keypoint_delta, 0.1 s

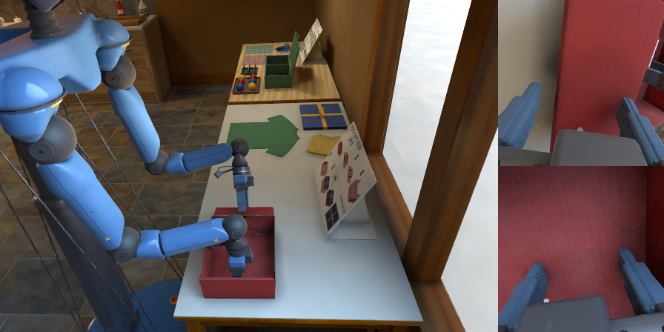R -88 960 764, 0 100 0, -5 0 -100, 80. L -75 880 1016, 2 81 -58, -7 -58 -81, 86. Base. Camera 974, -3 56 83, 100 6 0

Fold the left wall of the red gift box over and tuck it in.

R500509500500500504500499495 L502511497497495499493494485 B500500500
